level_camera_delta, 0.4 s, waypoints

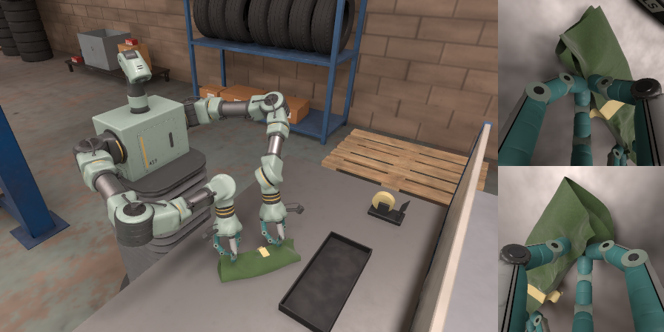R -69 810 723, 9 96 -26, -34 27 90, 12, tips 0 -20 145, 9 9 144, -4 8 146. L 83 808 779, 11 95 -30, 34 -32 -88, 1, tips 0 16 142, 5 3 142, -3 0 145. Base. Camera 854, -1 54 84, 100 1 0

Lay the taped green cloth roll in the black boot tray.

R501486495500500500492t500517492i484487488m520483484 L502487496500500500530t500478488i468513471m533517467 B500500500
